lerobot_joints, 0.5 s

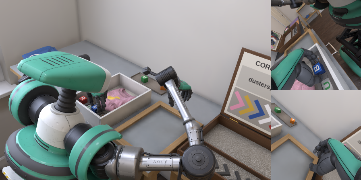R joints 124 61 -74 121 -104 85 -127, 544 -172 164, 9 1 -100, 99 12 9, 34, tips 15 22 125, 21 71 125, 4 71 125, -13 71 121, -28 74 109. L joints 64 63 -22 139 111 -86 -23, 351 127 70, -1 -1 -100, 4 100 -1, 41, tips 15 -19 124, 24 -75 125, 7 -75 125, -10 -41 64, -22 -40 58. Torso joints 91. Base. Camera -279 -724 873, 60 57 -56, 70 -72 2
{"right_j1.pos": 123.8, "right_j2.pos": 61.5, "right_j3.pos": -74.4, "right_j4.pos": 121.2, "right_j5.pos": -104.0, "right_j6.pos": 84.6, "right_j7.pos": -127.0, "right_grip.pos": 35, "right_thumb_x.pos": 15.3, "right_thumb_y.pos": 22.5, "right_thumb_z.pos": 124.5, "right_index_x.pos": 21.0, "right_index_y.pos": 70.9, "right_index_z.pos": 125.4, "right_middle_x.pos": 3.9, "right_middle_y.pos": 71.1, "right_middle_z.pos": 125.1, "right_ring_x.pos": -12.6, "right_ring_y.pos": 71.3, "right_ring_z.pos": 121.2, "right_little_x.pos": -27.6, "right_little_y.pos": 73.5, "right_little_z.pos": 108.8, "left_j1.pos": 63.6, "left_j2.pos": 63.2, "left_j3.pos": -22.5, "left_j4.pos": 139.0, "left_j5.pos": 111.1, "left_j6.pos": -85.9, "left_j7.pos": -23.1, "left_grip.pos": 42, "left_thumb_x.pos": 14.6, "left_thumb_y.pos": -19.2, "left_thumb_z.pos": 124.2, "left_index_x.pos": 23.7, "left_index_y.pos": -74.7, "left_index_z.pos": 125.3, "left_middle_x.pos": 6.5, "left_middle_y.pos": -74.8, "left_middle_z.pos": 125.3, "left_ring_x.pos": -9.9, "left_ring_y.pos": -41.3, "left_ring_z.pos": 63.5, "left_little_x.pos": -21.9, "left_little_y.pos": -39.7, "left_little_z.pos": 57.6, "t1.pos": 90.8, "forward.pos": 0.0, "left.pos": 0.0, "turn_left.pos": 0.0}

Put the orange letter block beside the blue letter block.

{"right_j1.pos": 123.8, "right_j2.pos": 61.5, "right_j3.pos": -74.4, "right_j4.pos": 121.2, "right_j5.pos": -104.0, "right_j6.pos": 84.6, "right_j7.pos": -127.0, "right_grip.pos": 35, "right_thumb_x.pos": 15.3, "right_thumb_y.pos": 22.6, "right_thumb_z.pos": 124.5, "right_index_x.pos": 21.0, "right_index_y.pos": 70.9, "right_index_z.pos": 125.4, "right_middle_x.pos": 3.9, "right_middle_y.pos": 71.5, "right_middle_z.pos": 126.0, "right_ring_x.pos": -12.2, "right_ring_y.pos": 71.8, "right_ring_z.pos": 121.7, "right_little_x.pos": -27.6, "right_little_y.pos": 73.6, "right_little_z.pos": 108.7, "left_j1.pos": 67.1, "left_j2.pos": 61.9, "left_j3.pos": -22.5, "left_j4.pos": 138.3, "left_j5.pos": 112.4, "left_j6.pos": -87.9, "left_j7.pos": -20.9, "left_grip.pos": 42, "left_thumb_x.pos": 14.5, "left_thumb_y.pos": -19.3, "left_thumb_z.pos": 124.2, "left_index_x.pos": 23.6, "left_index_y.pos": -74.1, "left_index_z.pos": 125.3, "left_middle_x.pos": 6.5, "left_middle_y.pos": -74.9, "left_middle_z.pos": 125.3, "left_ring_x.pos": -9.9, "left_ring_y.pos": -40.2, "left_ring_z.pos": 65.3, "left_little_x.pos": -21.4, "left_little_y.pos": -38.7, "left_little_z.pos": 59.6, "t1.pos": 90.8, "forward.pos": 0.0, "left.pos": 0.0, "turn_left.pos": 0.0}
